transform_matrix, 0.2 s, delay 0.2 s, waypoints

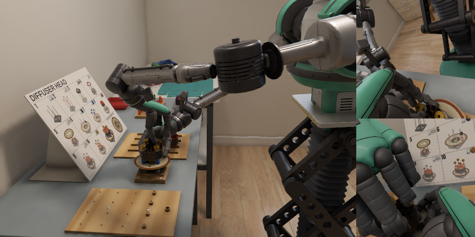R 528 96 878, 1 86 -51, 100 -1 2, 35, tips 18 12 125, 16 79 125, 6 44 72, -10 41 64, -21 39 58. L 507 98 933, 0 -1 -100, 71 70 -1, 12, tips 15 -31 124, 24 -59 125, 6 -59 126, -10 -40 66, -21 -40 59. Base. Camera 373 929 1296, 9 -94 -34, -100 -8 -2
right matrix: -0.010 1.000 0.012 0.528 0.507 -0.005 0.862 0.096 0.862 0.015 -0.507 0.878; gripper: 0.035; thumb: 0.018 0.012 0.125; index: 0.016 0.079 0.125; middle: 0.006 0.044 0.072; ring: -0.010 0.041 0.064; little: -0.021 0.039 0.058
left matrix: -0.701 0.713 -0.002 0.507 0.713 0.701 -0.008 0.098 -0.004 -0.007 -1.000 0.933; gripper: 0.012; thumb: 0.015 -0.031 0.124; index: 0.024 -0.059 0.125; middle: 0.006 -0.059 0.126; ring: -0.010 -0.040 0.066; little: -0.021 -0.040 0.059
base: 0.000 0.000 0.000

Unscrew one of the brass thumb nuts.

right matrix: -0.001 1.000 0.009 0.528 0.510 -0.007 0.860 0.096 0.860 0.005 -0.510 0.876; gripper: 0.034; thumb: 0.015 0.013 0.124; index: 0.016 0.077 0.125; ring: -0.010 0.041 0.062
left matrix: -0.699 0.715 0.002 0.508 0.715 0.699 0.005 0.099 0.002 0.005 -1.000 0.932; gripper: 0.000; thumb: 0.016 -0.037 0.122; index: 0.023 -0.055 0.124; middle: 0.006 -0.055 0.124; ring: -0.010 -0.040 0.063; little: -0.020 -0.040 0.056
base: 0.000 0.001 -0.001
